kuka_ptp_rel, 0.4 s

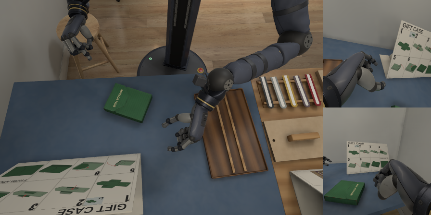R joints -32 49 1 136 -1 -23 80, 432 -230 952, 52 53 -67, 85 -24 47, 0, tips 21 44 80, 18 48 125, 6 44 74, -10 40 66, -22 38 59. L joints 32 38 -49 104 13 -44 108, 618 99 922, 37 -73 -58, -88 -47 2, 38, tips 15 -11 124, 15 -83 125, 6 -44 74, -10 -40 66, -21 -39 59. Torso joints 720. Base. Camera 751 107 1501, -35 -9 -93, -26 96 1

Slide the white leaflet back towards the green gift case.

R: PTP_REL {A1 -0.39, A2 -0.07, A3 0.26, A4 0.17, A5 -0.07, A6 0.11, A7 -0.01}
L: PTP_REL {A1 -7.12, A2 9.42, A3 0.68, A4 12.03, A5 -11.99, A6 5.52, A7 -5.37}
L: GRIP(37.8)
